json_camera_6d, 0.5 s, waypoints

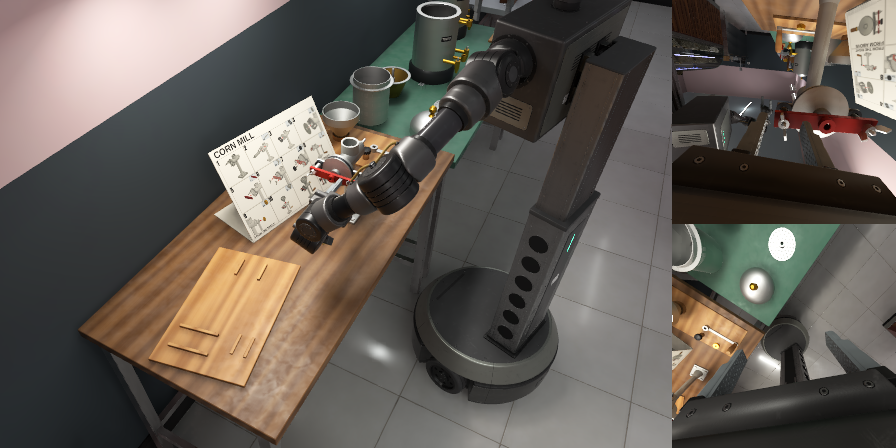R 518 -696 1746, 0 72 69, 94 -24 25, 110. L 32 -100 1451, 48 -61 63, -87 -42 25, 46. Base. Camera 1155, -1 -72 -69
{"right": {"position": [0.518, -0.696, 1.746], "rotation": [-0.348, -0.649, 0.677, 0.937, -0.245, 0.248], "gripper": 0.110}, "left": {"position": [0.032, -0.100, 1.451], "rotation": [-0.111, 0.667, 0.737, -0.871, -0.422, 0.250], "gripper": 0.046}, "base": [0.000, 0.000, 0.000]}

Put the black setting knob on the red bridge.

{"right": {"position": [0.518, -0.696, 1.746], "rotation": [-0.348, -0.648, 0.677, 0.937, -0.244, 0.248], "gripper": 0.110}, "left": {"position": [0.005, -0.089, 1.428], "rotation": [-0.118, 0.673, 0.730, -0.871, -0.424, 0.250], "gripper": 0.052}, "base": [0.000, 0.000, 0.000]}
